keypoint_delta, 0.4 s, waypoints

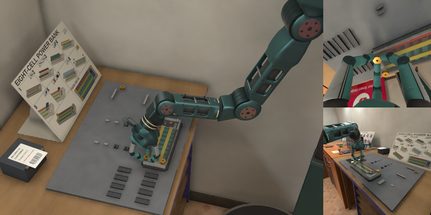R -57 1210 1034, 0 100 -1, 94 0 34, 16, tips 0 -17 151, 14 8 151, -14 8 151. Base. Camera 1267, 0 68 73, 100 0 0

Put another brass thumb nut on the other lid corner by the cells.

R499499499514500479490500524t500498500i502502500m497501500 B500500500
